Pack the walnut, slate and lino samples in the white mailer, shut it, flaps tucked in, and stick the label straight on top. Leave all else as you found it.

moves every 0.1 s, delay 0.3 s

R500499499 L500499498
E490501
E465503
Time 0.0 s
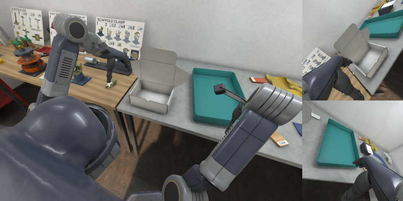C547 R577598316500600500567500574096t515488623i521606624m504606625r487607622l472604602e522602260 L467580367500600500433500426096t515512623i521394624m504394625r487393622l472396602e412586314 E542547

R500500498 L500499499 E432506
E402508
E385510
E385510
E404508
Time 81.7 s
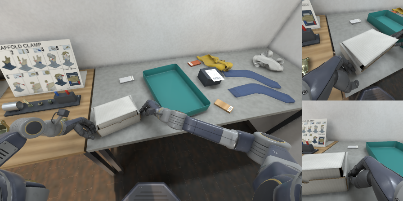C550 R488640347435576506493486599000t513541624i522549625m504553625r488551621l472553610e595602286 L432638317559577478511465407028t515475625i520433625m504432625r487431622l473429610e377579230 E500550

R491480510484500493500 L496481514484500491500i502497501
R491481511483500492500 L496482515484500491500e500491538
R490482512483499493500 L495483516484500492500e502490538
R490483513484499493500 L495484517485501492500e505493540
R490485513484499493500 L495486518485501491500
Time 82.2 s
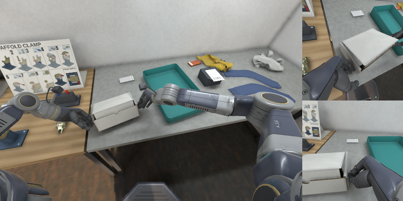C550 R486632352445582486494513599000t513541624i522550625m504553625r488551621l472553610e588576306 L430629321568561460505441419029t515475625i520431625m504432625r487431622l473429610e374574247 E500550

R489487514483499493500 L494487518484500491500i501498500
R489488515483500493500 L494489518484500492500i501498500
R489490512486500494500 L495491517487500493500
R491492507490499496500 L497493512491500494500
R494495502494499498500 L500495506495500496500
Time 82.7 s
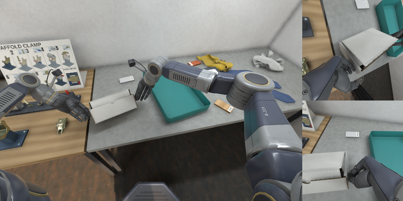C550 R482625360457581460498544590000t513541624i522550625m504553625r488551621l472553610e570566315 L426621330575535444495419442029t515475625i521431626m504432625r487431622l473429610e378571267 E500550

R496496498497500500500 L502496502498501498500
R498498495500500501500e500498499 L504498498501501500500
R500499492504499503500e510498501 L506499495504500501500i501498501
R502501488508499505500 L508501491508500503500
R505504483512500507500 L510503485513500505500e487496471
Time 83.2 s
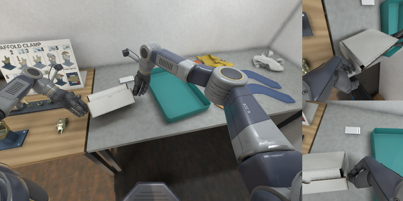C550 R480621365464575444503561579000t513541624i522550625m504553625r488551621l472553610e555564317 L423617336578516439487410459028t515475625i521431625m504432625r487431622l473429610e383572278 E500550

R506506479515500508500 L512505481516500506500
R507508478516500509500 L512507480517500507500
R506510479516499509500 L511509482517500507500
R506511480516499509500e529509488 L511510483517500507500
R506513481516500509500e526511487 L511512483517500507500
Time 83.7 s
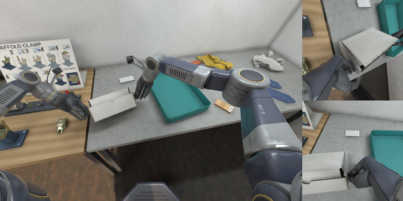C550 R482624360458581458498545589000t513541624i522550625m504553625r488551621l472553610e571565315 L426620330576533443494418444028t515475625i521432625m504432625r487431622l473429610e377570266 E500550

R505514481516500509500 L510513484517500507500
R505515482515499509500 L510514485517500508500
R504516483515499509500 L509515486517500508500e502507468
R503515485515499508500 L509515487517500507500e504507470
R502514486514499508500 L508514489516500506500
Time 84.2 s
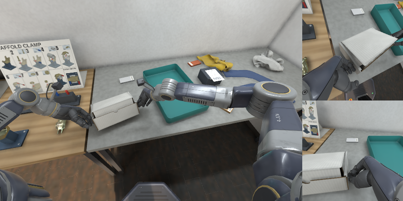C550 R486631352446583484494515599000t513542624i522550625m504553625r488551621l472553610e588572307 L430628322569559458504439421028t515475625i521432626m504432625r487431622l473429610e374574247 E500550

R501512488512499507500 L507512492513501505500
R500509491509499505500 L506509494509501504500i501496501
R499505494506499504500 L505505496506500502500
R498502495
hold
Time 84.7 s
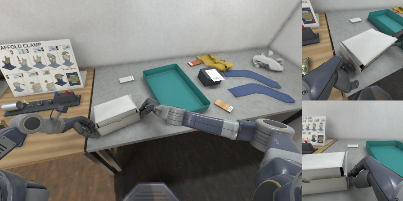C550 R488639347436576506493487599000t513542624i522550625m504553625r488551621l472553610e596597290 L432638317559577477511464407028t515475625i521433625m504432625r487431622l473429610e376578231 E500550

Rt501503499
Li500495501
R498500497 L502499499
R500499498e501494505 L501498498i501494501
R503497499 L497496497501501500500
R507494500 L494492497502501500500i501495500
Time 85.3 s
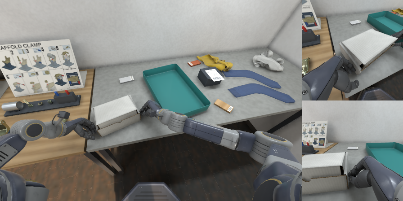C550 R488641347433574510494481598000t513542624i522550626m504554625r488551621l472553610e596603285 L432639316558579482512469406028t515475625i521433625m504432625r487431622l473429610e377579228 E500550

R510489501 L492485497505503501500t500507500i500491500m500492500r500492500l500493500
R509485500i500501500 L493475499508506502500t500515500i499487499m500486500r500485500l500484500
R507485500 L495470502511507503500t500518499i499486499m500485500l500484500
R505489500 L498469505514509503500m500487500r500488500e502497491
R503494500 L503473507516510503500t500507500i500496500
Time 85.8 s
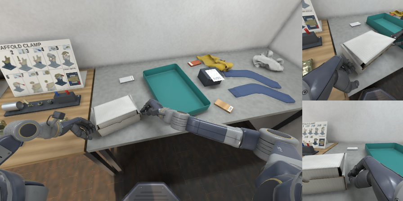C550 R490639347433574509493481598000t513542624i522549625m504554625r488551621l472553610e599599286 L431637315558580483510472405031t515475625i522427626m504432625r487431622l473429610e378578224 E500550

R502497499 L511482509517511503500l500498499
L517493510518511504500
L520501511518511504500
L518507508513509503500
L511511503506504502500
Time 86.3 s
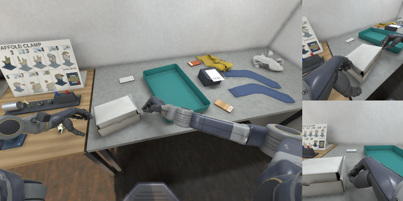C550 R493633347433574509493482598000t513542624i522549625m504554625r488551621l472553610e601595287 L430622319551586496493500400068t515495624i521412625m504412626r487412622l473411609e380579220 E500550

L506513499502501502500
L503511497499500503500e498498502
L502507496e496494503
Le498497502
hold
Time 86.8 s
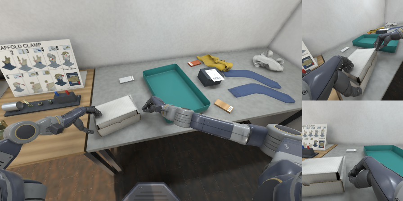C550 R493634347433574509493482598000t513542624i522549625m504554625r488551621l472553610e601595287 L437626323546589508480519404069t515495625i521412625m504412626r488412622l472410608e383589221 E500550

L501501498
hold
Lr500502500
hold
R501499498t501502499i501502500 Lr500503500
